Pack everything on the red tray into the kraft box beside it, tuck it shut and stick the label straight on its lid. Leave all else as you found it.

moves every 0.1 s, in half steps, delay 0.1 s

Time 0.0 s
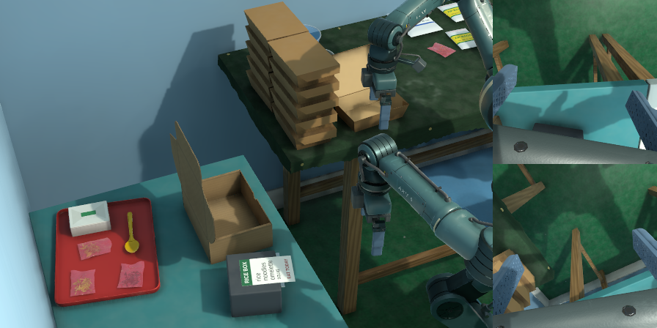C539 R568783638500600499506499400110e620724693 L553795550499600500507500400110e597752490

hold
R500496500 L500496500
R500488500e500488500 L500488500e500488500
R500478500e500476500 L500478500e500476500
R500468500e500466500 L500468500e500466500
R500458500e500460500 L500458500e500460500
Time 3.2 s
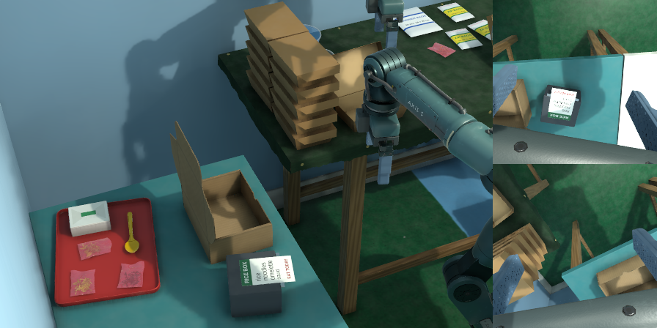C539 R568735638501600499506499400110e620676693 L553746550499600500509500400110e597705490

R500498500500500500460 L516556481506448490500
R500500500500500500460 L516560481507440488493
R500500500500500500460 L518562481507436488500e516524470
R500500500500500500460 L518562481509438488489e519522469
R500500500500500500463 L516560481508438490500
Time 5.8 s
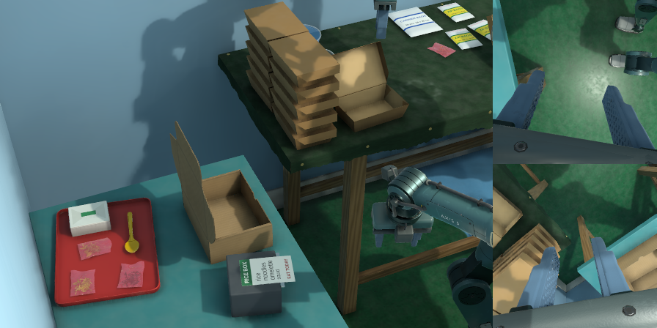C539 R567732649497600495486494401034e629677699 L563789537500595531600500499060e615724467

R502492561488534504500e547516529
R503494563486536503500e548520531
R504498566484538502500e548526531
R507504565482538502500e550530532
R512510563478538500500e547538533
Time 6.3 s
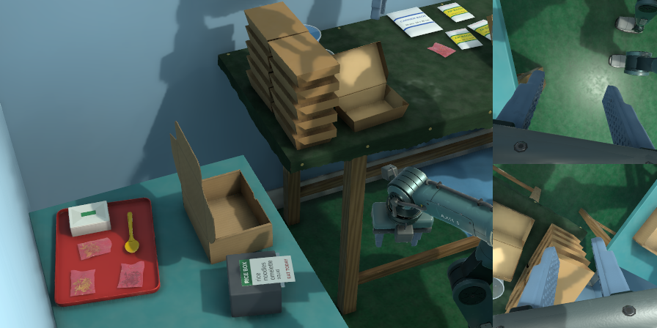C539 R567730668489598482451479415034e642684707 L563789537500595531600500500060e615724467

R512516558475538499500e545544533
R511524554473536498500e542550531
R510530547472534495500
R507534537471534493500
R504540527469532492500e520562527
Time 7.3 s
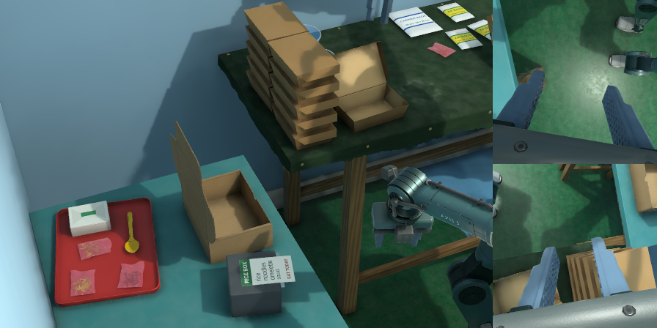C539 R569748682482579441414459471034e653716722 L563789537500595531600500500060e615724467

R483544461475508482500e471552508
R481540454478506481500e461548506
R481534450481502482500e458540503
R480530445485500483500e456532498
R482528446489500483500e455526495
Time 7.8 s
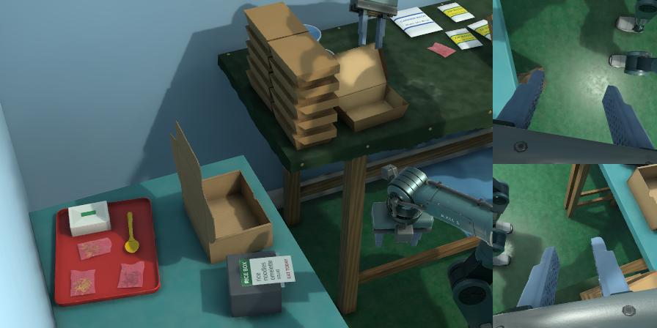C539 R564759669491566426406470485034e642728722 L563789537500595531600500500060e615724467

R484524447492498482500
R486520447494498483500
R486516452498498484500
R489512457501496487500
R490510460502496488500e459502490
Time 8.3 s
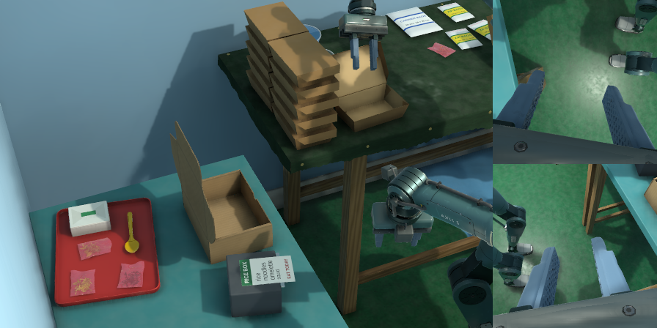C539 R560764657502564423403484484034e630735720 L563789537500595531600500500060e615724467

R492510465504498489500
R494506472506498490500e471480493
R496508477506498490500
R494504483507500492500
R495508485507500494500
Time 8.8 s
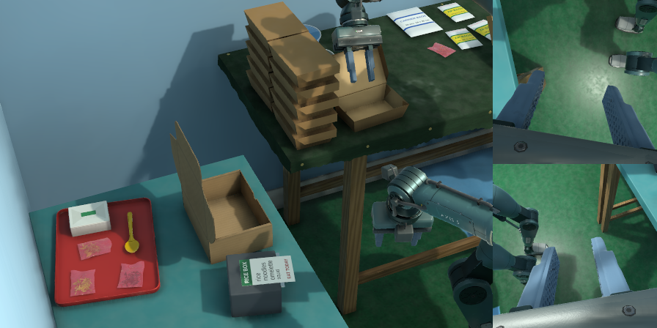C539 R558766649511566426402495481034e622732717 L563789537500595531600500500060e615724467

R496504488504500495500
R498502493504500495500
R498502495503500497500
R500500496503500499500
R501500498
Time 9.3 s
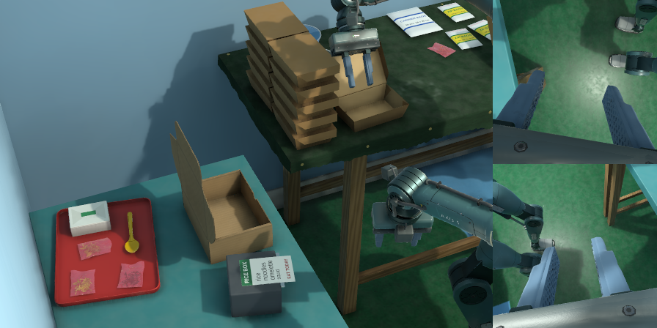C539 R558767646514569429402500481034e619733716 L563789537500595531600500500060e615724467

R500500500
hold
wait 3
B502500500
B507498502
L498500499 B515495504
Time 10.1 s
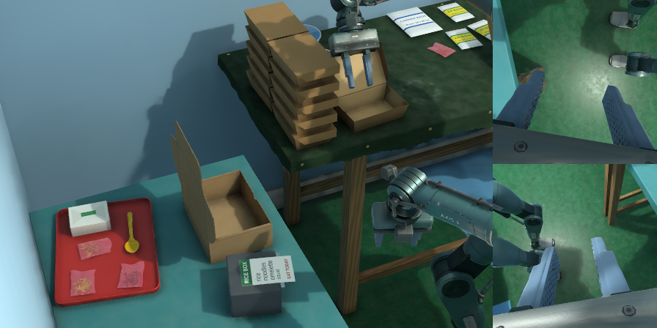C539 R557767646513569429402499481034e617733716 L562789537500595531600500500060e614724467

B525493506
B534491507
B541489509
B548487511
B554485512
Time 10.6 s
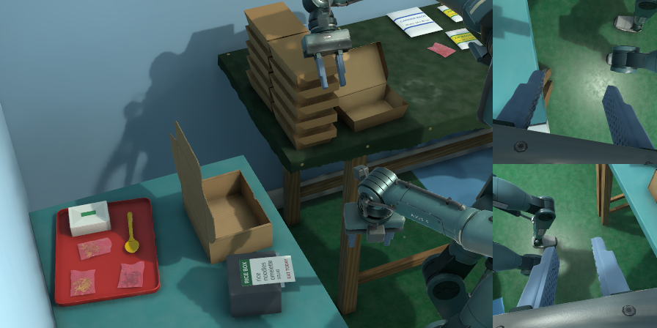C539 R535767646516569430402499478034e594733718 L544789538499595531600500503060e598724469

B558484513
B562483514
B565483515
B567482515
B568482515
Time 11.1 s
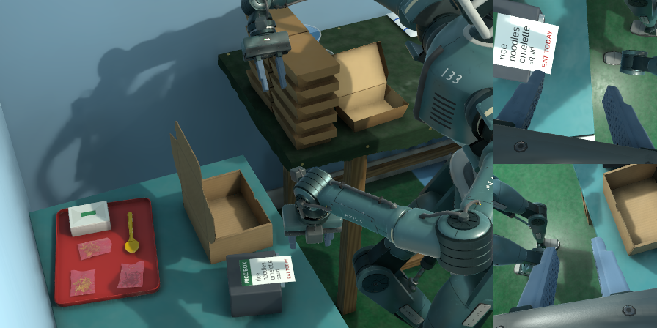C539 R493767645520569431404500472034e552733721 L509789538497595531600500509060e570724472

B567482515
B564483514
B561483514
B557485513
B552486512
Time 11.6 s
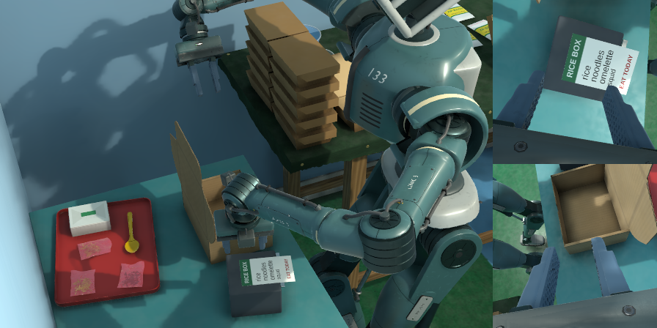C539 R456767643524569432406500467034e510733721 L477789536496595531599500514060e541724473

B545488510
B538489508
B530492507
B522494505
B513496503
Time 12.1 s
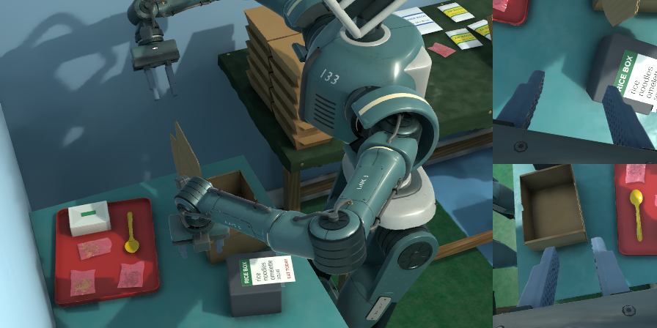C539 R437767640525569433407500465034e487733720 L461789534495595531599500516060e525724473

hold
hold
hold
hold
hold
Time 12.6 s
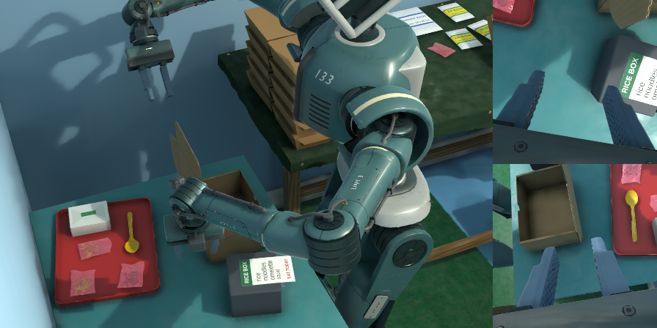C539 R437767640525569433407500465034e486733720 L461789534495595531599500517060e524724474

hold
hold
L485512511498502499500
L465526525494502500500
L444540540490504498500
L431548550486506499500
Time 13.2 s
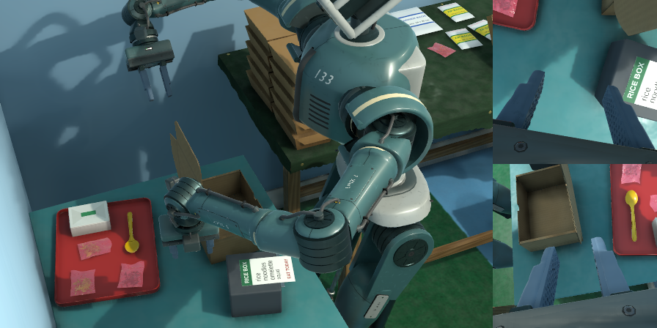C539 R437767640525569433406500465034e486733720 L454794539496596527599500515060e515725479

L424552556484506498500
L423554556483506500500
L423554556481508499500e415518598
L423554554481508499500
L427548551480506501500
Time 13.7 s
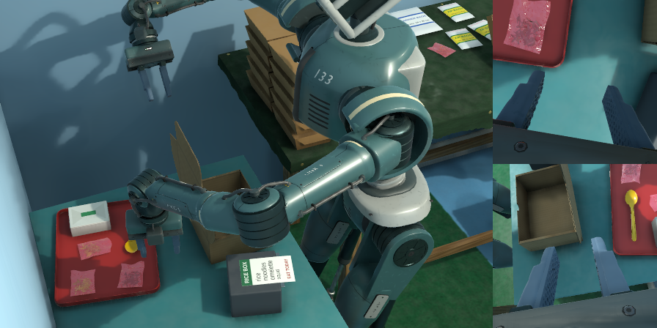C539 R437767640525569433406500465034e486732720 L436807552500599513600499509060e490731503

L436544544482506502500
L451532532487506501500
L468522522491504501500
L483510511496502500500
hold
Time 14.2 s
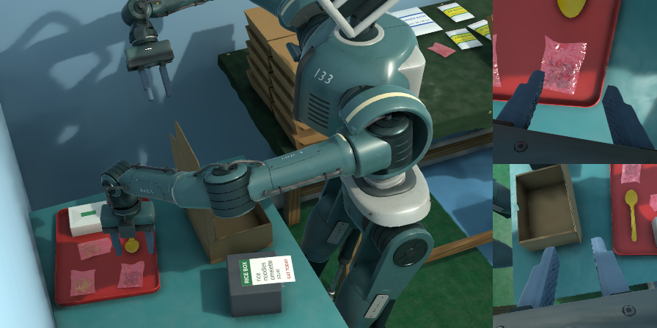C539 R437767640525569433407500465034e486732720 L422816562500600500600500504060e482737523

hold
hold
L494522493
L488548487
L487564484
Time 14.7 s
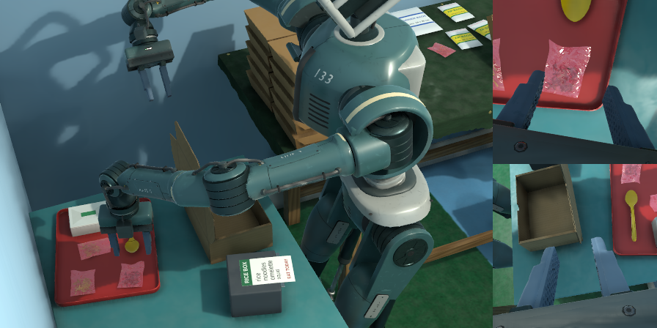C539 R437767640525569432407500465034e486732720 L421821561500600501600500504060e482741524

L489566485
L495556492
L497542497
L498522499
hold
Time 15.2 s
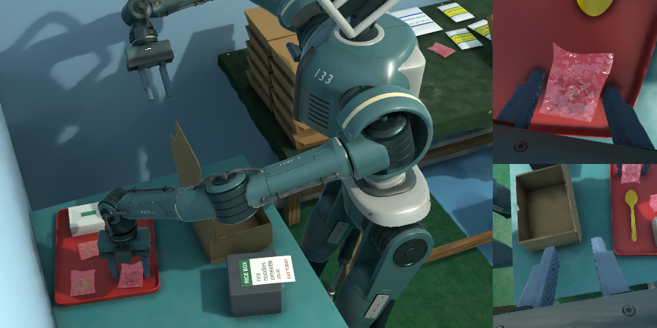C539 R438767640525569432407499465034e486732720 L419832558499600501600501504060e483749530

hold
L503504499499502497500
L503502499
L502500501
L502500501501500498460
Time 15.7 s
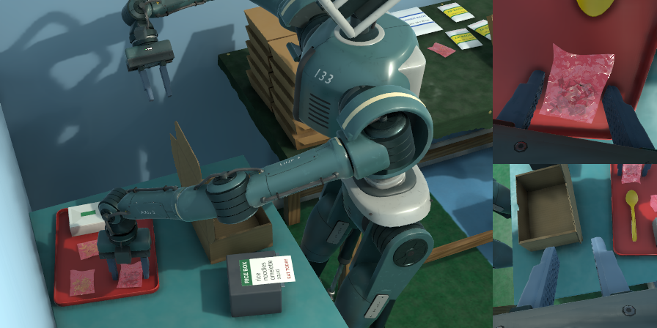C539 R437767640525569432407500465034e486732720 L419832558499600500600501503060e483749530

L502500501501500498460
L503500499500500500460
L502500501500500500490
L500500500500500500490
L500500500500500500490
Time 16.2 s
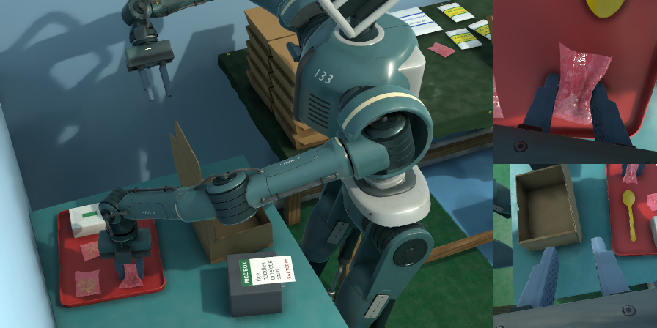C539 R437767640525569432407500465034e486732720 L419832558500600500600500503035e483749530

L500500500500500500490
L500500500500500500490
L500500500500500500490
L500500500500500500490
L500500500500500500492
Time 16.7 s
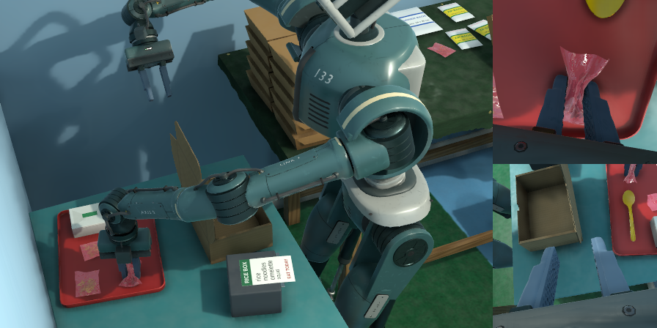C539 R437767640525569432407500465034e486732720 L419832559500600500600500503013e483749529

hold
hold
hold
L499498497e496492500
L501478496
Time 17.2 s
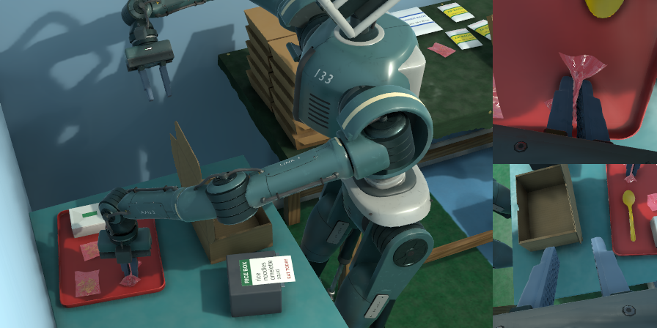C539 R437767640525569432407500465034e486733720 L419832558500600500600500503006e483748529

L506456496500502500505
L521446485498506499500
L541448473498512499500
L562450456496522500497
L579452445496528500500e538440401
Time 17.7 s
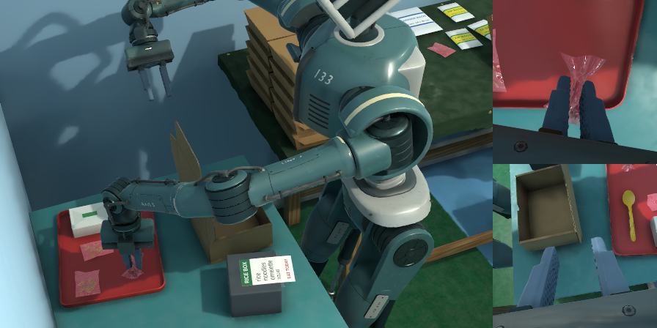C539 R437767640525569432407500465034e486733720 L425821554499600499600501496011e485737513

L590452439496530500500e546438404
L594452440494532500500
L596452445494532500500
L600454453493534502500
L604456470493536502500
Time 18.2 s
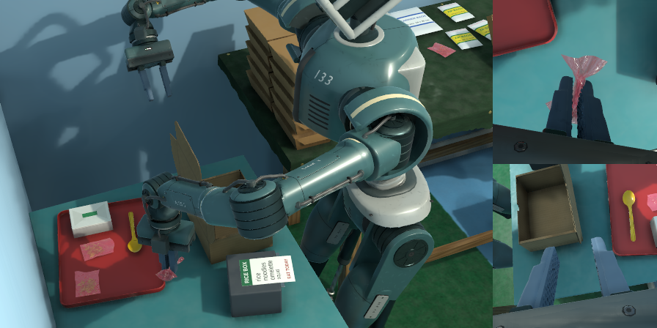C539 R437767640525569432407500465034e486733720 L453806538496600493594502465007e501723490

L604460487493536502500e556464455
L590468505494530500500
L574478518496524500500
L550488521496518500500
L533492519497512501500
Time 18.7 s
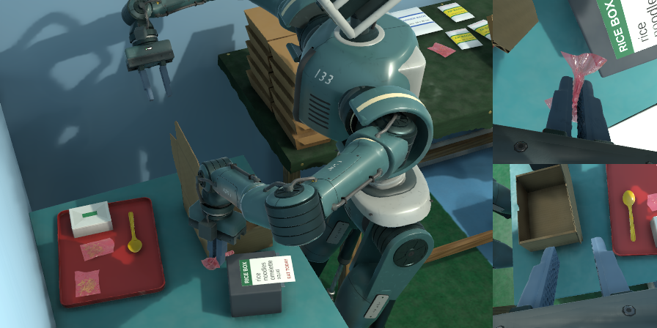C539 R437767640525569432407500465034e486733720 L475799539491599489582501442007e511717482

L533494532497514501500
L537496549497520501500
L530502578497532503500e440492554
L515510600493540506500e415496585
L493518611493542506500e410508605
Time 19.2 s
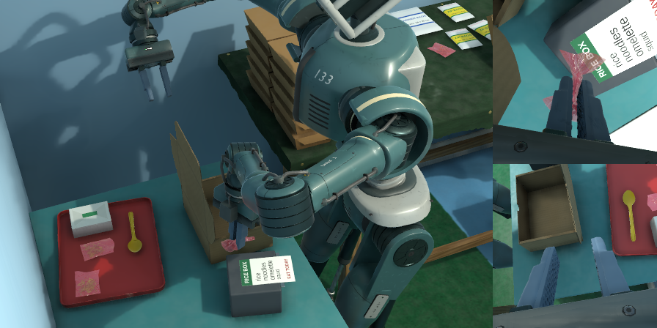C539 R437767640525569433407500465034e486733720 L482799556485598488565500424007e499715494

L474524612495540507500e421520609
L462526603498536506500e439522601
L458526591498532506500e456524586
L465520568500524504500e474516563
L476514544500516504500
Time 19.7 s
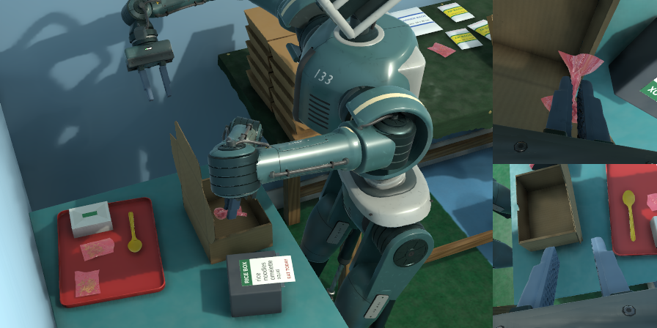C539 R437767640525569433407500464034e486733720 L474805581477597490539500408007e483720519

L488506521
L495502507500502500500
L498500499
hold
hold
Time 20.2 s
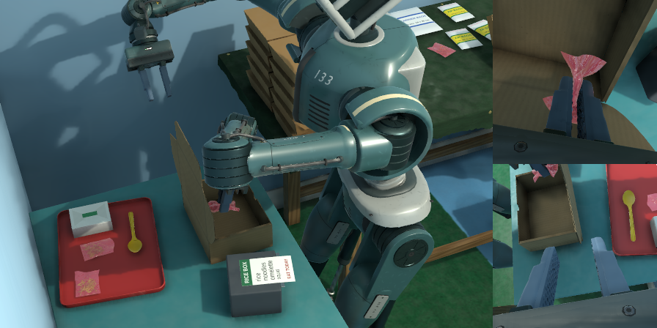C539 R437767640525569432407500465034e486733720 L472806584476597491536500407007e482721521

hold
hold
hold
hold
hold
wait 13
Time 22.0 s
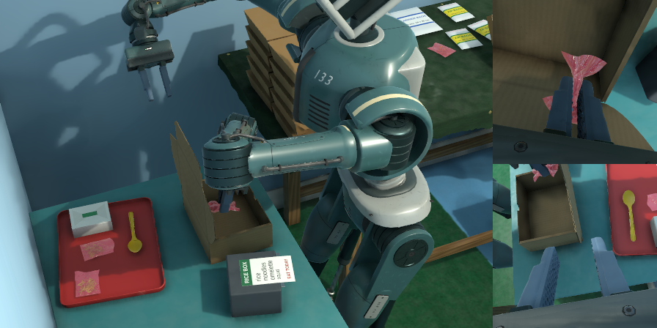C539 R437767640525569432407500465034e486733720 L472806584476597491536500407007e482721521

hold
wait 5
L499522502
L497544503
L497562503
L497572503
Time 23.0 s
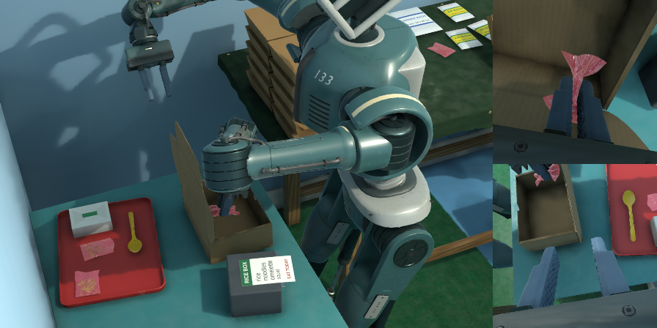C539 R437767640525569433407500465034e486733720 L471814584476597491536500407007e482727523

L497572503e496544516
L497564503e498540516
L497552501e499532513
L498538499500500500523
L498520499
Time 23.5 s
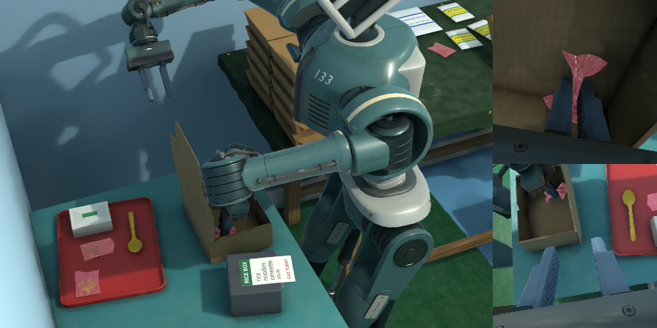C539 R437767640525569433407500465034e486733720 L470830585476597491536500407007e481737527

hold
hold
hold
hold
hold
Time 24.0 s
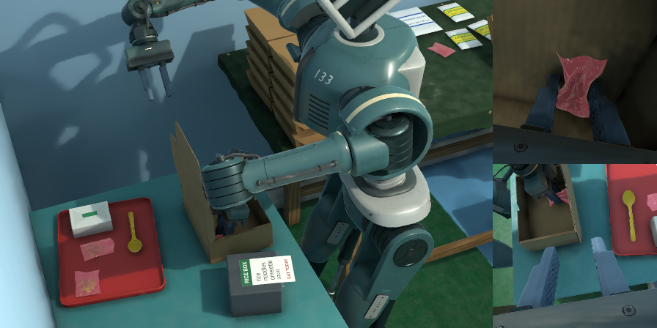C539 R437767640525569432407500465034e486733720 L470831585476597491536500407030e481738527

hold
L502474501
L506446502
L512426496499502502500
Re500500500 L518418486e505440476
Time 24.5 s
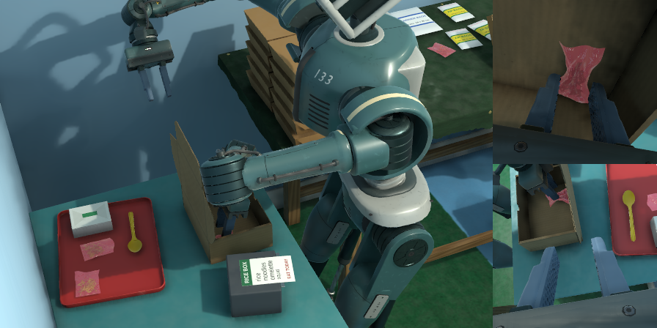C539 R437767640525569432407500465034e486733720 L473819584475596491535500406030e481732524

L521428478499504504500e508442469
L522448472499504504500e511458472
L518468475499504502500e511472478
L514480475499502502500
L514486454499504504500
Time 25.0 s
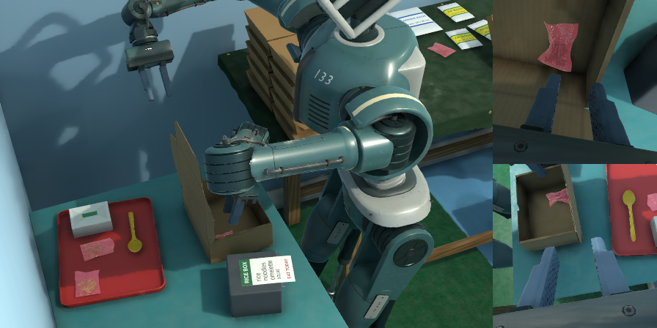C539 R437767640525569432407500465034e486733720 L477808577472596491532500405030e484721517

L513486428499504504500
L507490404499504504500e549474412
L502498389499504504500e565476405
L499506392499504504500e577498395
L495508403e587530397
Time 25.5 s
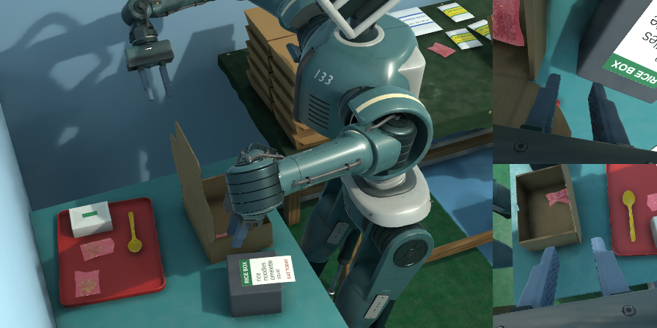C539 R437767640525569432406500465034e486733720 L479807550468594491528500404030e499716493

L495510425499502502500e578538421
L495508447e561532447
L494506459e549526461
L491506458497500501503e548524465
L474512440499502504500e553516469
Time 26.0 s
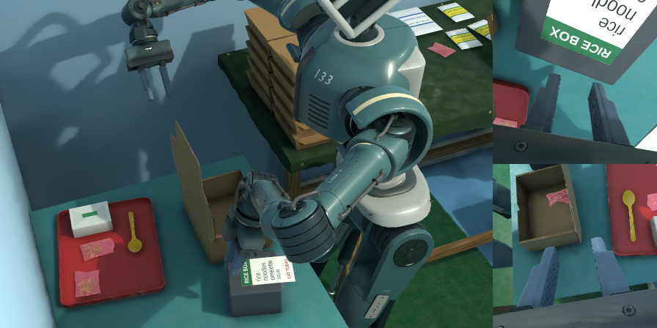C539 R437767640525569432406500465034e486733720 L476809536467594491527500404033e516725478

L453518428499504504505e555520470
L423520444499504504500e520522488
L400522470499504504505e474512511
L387518499499504504500e438506534
L384514522498504506505e422504547
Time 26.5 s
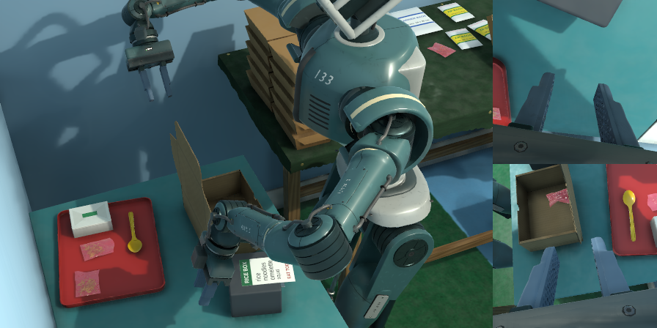C539 R437767640525569433407500465034e486733720 L455814526464593491523500403041e516729478

Re502502501 L389512538500504506500e420510557
L392512546500504504504e423514565
L394510553499504504500
L396510558499504504505
L398510563500504504500
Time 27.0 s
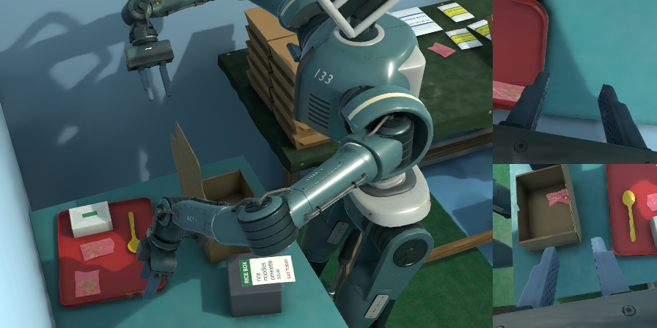C539 R437767640525569433406500465034e486733720 L426817538460591492520500402055e496733496

L400508564500504504503
L408508561499504504500
L416506555499504504500e458524591
L436504544500502504500e472520573
L458502531e485514550
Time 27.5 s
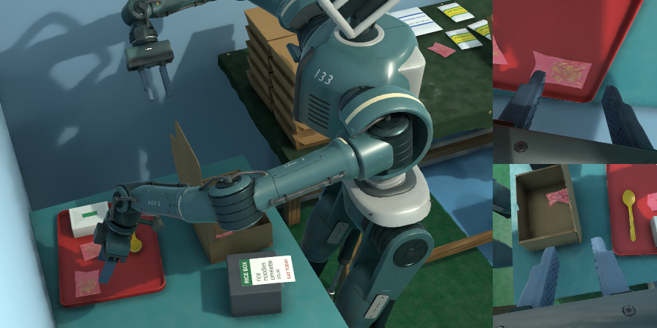C539 R437767640525569433407500465034e486733720 L402818553458590493517500401058e484740518

L481502516
L493500506499500502503
hold
L500500500
hold
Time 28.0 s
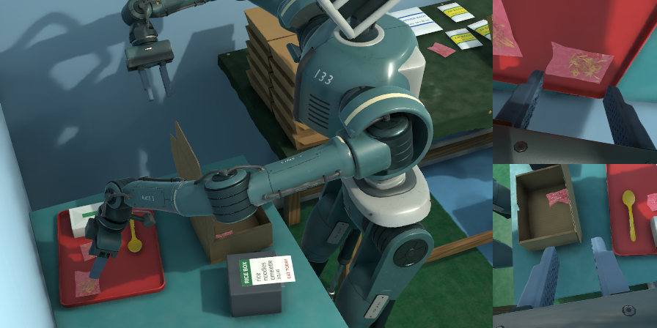C539 R437767640525569432407500465034e486733720 L400819555457590493517500401061e483741522

hold
L489518496
L479536492
L477548493
L476550495500498500500
L482544497
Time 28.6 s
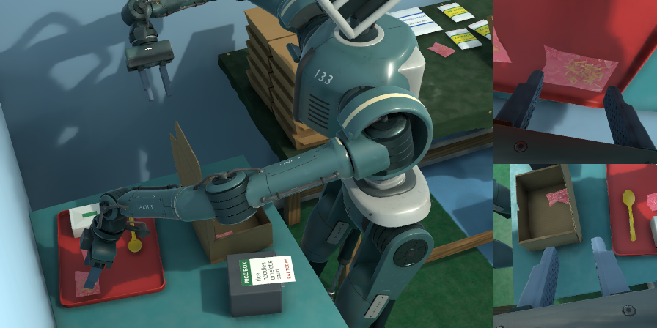C539 R437767640525569433407500465034e486733720 L395829553457590492518500402061e483750530

L491534496
L496518499
L501512498500500500497
hold
L501512498
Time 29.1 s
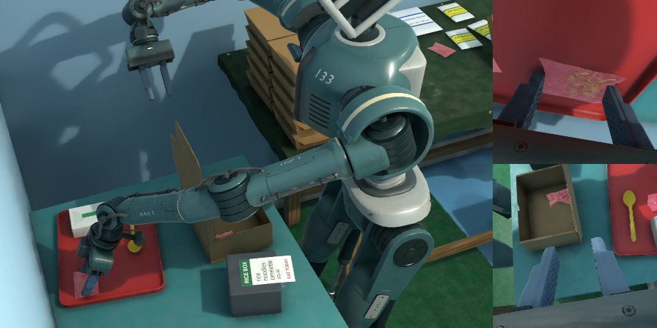C539 R438767640525569432407499465034e486733720 L394831553456590492518500402059e483753534

hold
hold
L501508498
L501502498
hold
L500502500500500500490
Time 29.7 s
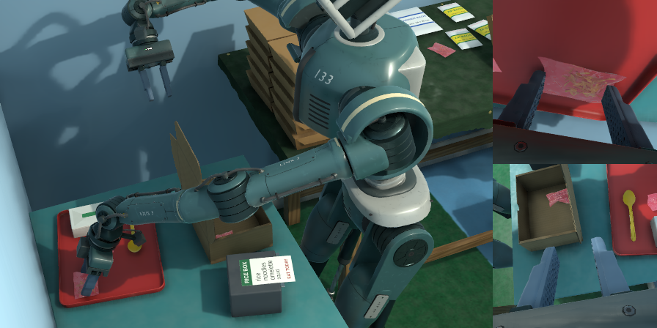C539 R437767640525569432407500465034e486733720 L393831553457590492518500402058e483753534

L500502500500500500490
L500502500501500498490
L502502501501500498490
L502502501500500500490
L501502498500500500490
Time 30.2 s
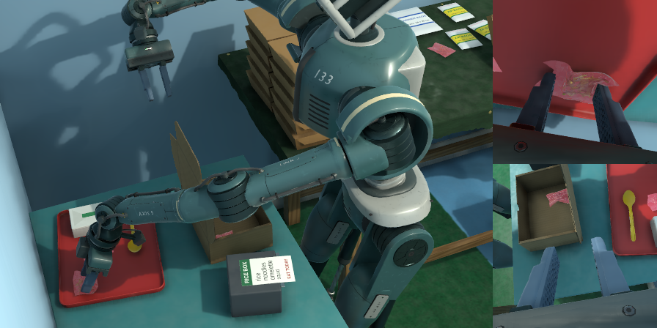C539 R437767640525569432407500465034e486733720 L394831553457590492518500402038e483753534

L500502500500500500490
L502502501500500500490
L502502501500500500490
L501502498500500500490
L500502500500500500491
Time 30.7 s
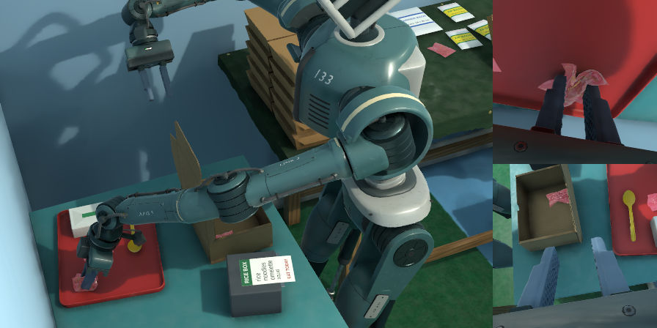C539 R437767640525569432407500465034e486733720 L394831553457590492518500402011e483753534

L500502500500500500497
hold
hold
L502500501
L508482501501500498500
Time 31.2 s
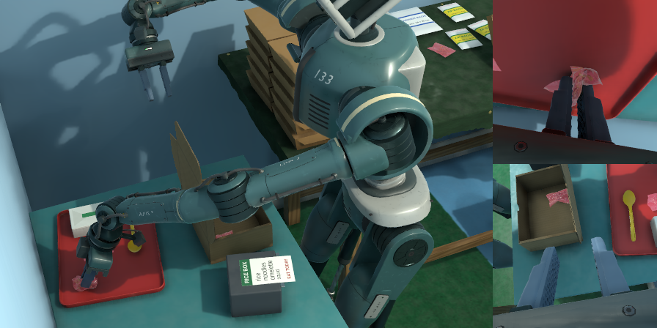C539 R437767640525569432407500465034e486733720 L394830553456590492518500402007e483753534

L517462496
L531452486501498498500e501446432
L549456474
L572462459501496496500
L589468447500494494500
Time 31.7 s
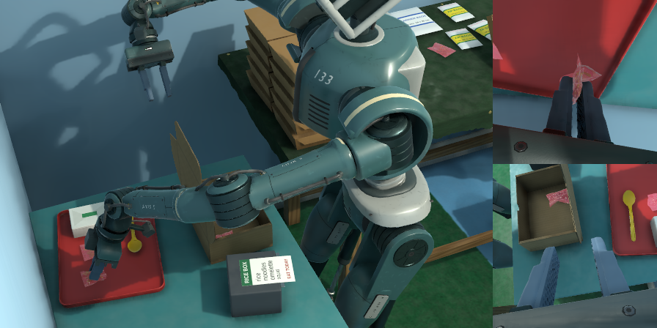C539 R437767640525569432407500465034e486733720 L407819546459591492520500402007e485740515

L599472440501494492500
L600472440503494493500e553454409
L605472446503494493500
L607472456500494494500
L611474464500494494500
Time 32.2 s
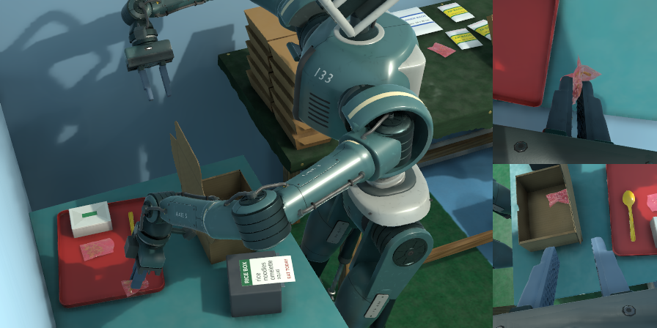C539 R437767640525569432406500465034e486732720 L432812533464593491525500403007e500729490

L610472472502496494500
L604474480502496494500e564480450
L592478489500496496500e553482463
L568484496e537490476
L546488498501498498500e525494486
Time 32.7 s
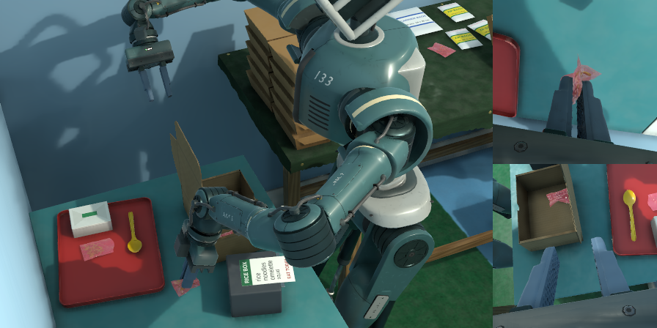C539 R437767640525569432407500464034e486733720 L457806529467594490528500404007e516725478

L540492501e522496487
L546490509501498496500e520496488
L566488530e507498498
L580488555500496496500e486500508
L572490579500496496500e453506527
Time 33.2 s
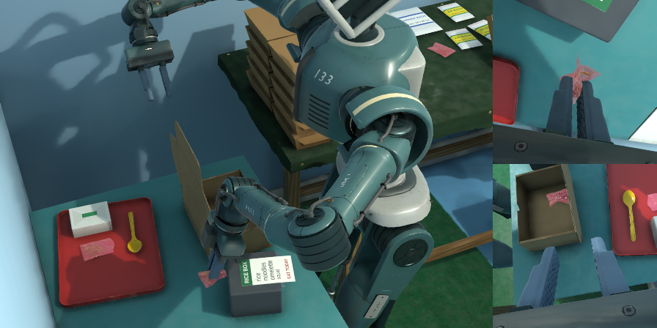C539 R437767640525569433407500465034e486733720 L475803537470595490531500405007e519724476

L556496599502496494500e421512553
L539502610502496494500e401516578
L526504615501496496500e396522597
L515506615501496496500e405524607
L509508615
